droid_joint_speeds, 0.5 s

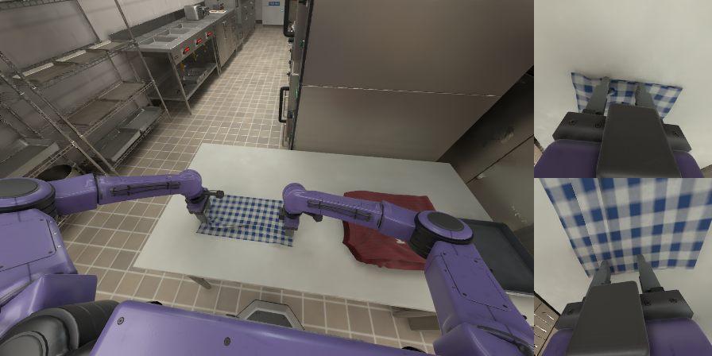R joints 72 24 83 95 -80 -92 11, 447 -34 14, 0 0 -100, 100 1 0, 49. L joints 101 61 48 105 -74 -67 152, 459 319 15, 0 0 -100, 100 1 0, 49. Torso joints 826. Base. Head 8 50. Camera 126 10 688, 64 9 -76, 14 -99 0

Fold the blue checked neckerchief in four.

[0.01, 0.01, -0.02, 0.05, -0.01, 0.01, 0.04, 0.32, 0.01, 0.04, -0.02, 0.04, -0.03, 0.01, 0.00, 0.32, 0.000, 0.000, 0.000, 0.000, 0.00, 0.00]
